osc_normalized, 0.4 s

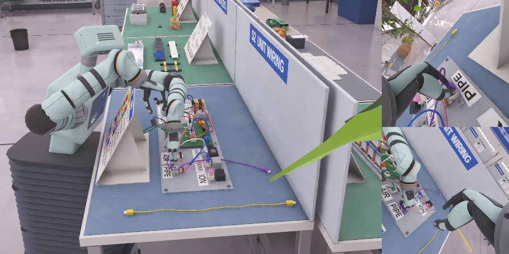R 474 -301 1100, 7 -1 -100, 86 50 6, 19, tips 13 17 105, 13 61 105, 5 36 62. L 493 -195 842, 0 0 -100, -26 97 0, 5, tips 13 -27 105, 13 -52 105, 6 -37 55. Base. Camera 824 -1625 1660, -16 89 -42, 99 17 -2

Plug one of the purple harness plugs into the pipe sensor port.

[0.000, 0.000, 0.000, 0.000, 0.000, 0.000, 0.54, 0.000, 0.000, 0.000, 0.000, 0.000, 0.000, 0.000, 0.000, 0.000, 0.015, 0.002, 0.010, 0.000, 0.000, 0.000, 1.00, 0.000, 0.000, 0.000, 0.000, 0.000, 0.000, 0.000, 0.000, 0.000, 0.000, 0.000, 0.000]
